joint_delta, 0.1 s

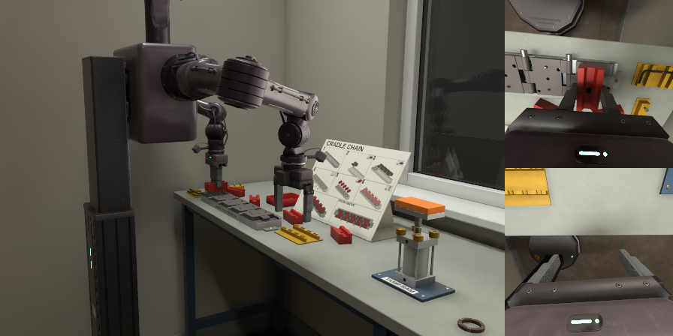R joints 106 98 -121 131 -80 -11 -61, 283 -369 138, -1 0 -100, 7 -100 0, 110. L joints 74 71 -96 112 -72 -13 128, 383 322 81, 0 0 -100, 1 100 0, 40. Torso joints 789. Base. Camera -405 -1378 471, 48 86 -17, 87 -49 0

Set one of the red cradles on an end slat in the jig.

L497500499497504499496490 B500500500
